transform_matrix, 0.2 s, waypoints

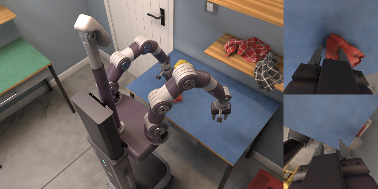R 378 -362 952, 14 1 -99, 63 -78 8, 50. L 513 102 784, 6 -19 -98, -22 -96 17, 52. Base. Camera -384 -659 2066, 41 51 -76, 70 -71 -9
right matrix: 0.768 0.626 0.138 0.378 0.631 -0.776 0.006 -0.362 0.111 0.082 -0.990 0.952; gripper: 0.050
left matrix: 0.974 -0.216 0.065 0.513 -0.201 -0.961 -0.190 0.102 0.103 0.172 -0.980 0.784; gripper: 0.052
base: 0.000 0.000 0.000

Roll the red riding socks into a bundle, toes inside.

left matrix: 0.974 -0.216 0.065 0.512 -0.201 -0.961 -0.188 0.098 0.103 0.170 -0.980 0.783; gripper: 0.048
